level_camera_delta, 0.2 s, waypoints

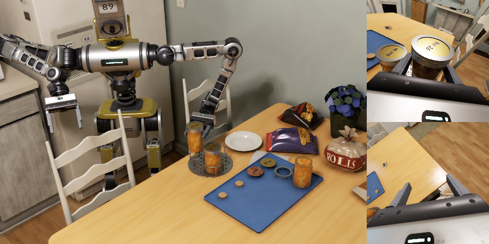R -467 760 1324, 20 71 -68, -96 0 -28, 89. L -5 1000 1624, -41 26 -87, -90 1 43, 75. Base. Camera 1148, -3 50 87, 100 6 0

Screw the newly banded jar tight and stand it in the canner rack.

R500500500500500500500 L570492556500500500491
